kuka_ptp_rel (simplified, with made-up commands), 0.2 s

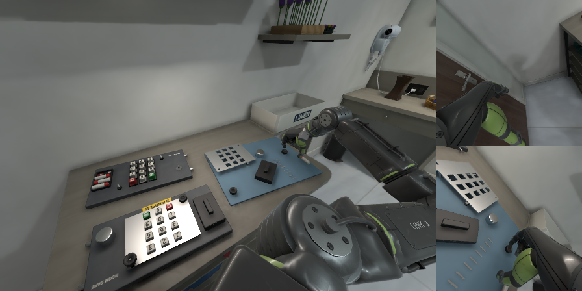R joints 105 138 -86 105 81 -68 -14, 131 -684 76, -7 -16 -98, 91 -40 0, 40, tips 15 9 124, 15 85 125, 6 43 74, -10 41 66, -21 39 59. L joints 20 86 19 110 87 -93 19, 383 444 227, 0 0 -100, -100 0 0, 96, tips 15 12 123, 21 -106 124, 4 -106 125, -13 -107 122, -28 -104 102. Torso joints 290. Base. Head -54 35. Camera 69 -72 476, 48 -66 -58, -81 -58 0

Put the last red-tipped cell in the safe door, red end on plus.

R: PTP_REL {A1 0.42, A2 1.02, A3 0.11, A4 -5.73, A5 -1.44, A6 0.99, A7 -1.76}
L: PTP_REL {A1 -0.06, A2 -0.34, A3 0.09, A4 0.10, A5 -0.29, A6 -0.16, A7 -0.02}
SET_torso({t1 1.2})
